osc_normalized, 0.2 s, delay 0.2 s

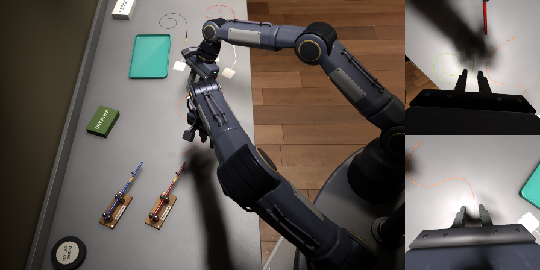R 698 -103 23, 14 45 -88, 96 -29 0, 30. L 523 60 57, 0 0 -100, 100 -7 0, 24. Camera 165 536 1011, 34 -43 -84, -82 -57 -5

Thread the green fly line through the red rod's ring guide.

[0.000, 0.000, 0.000, 0.000, 0.000, 0.000, 0.45, 0.005, -0.002, -0.103, 0.000, 0.000, 0.000, 0.71]
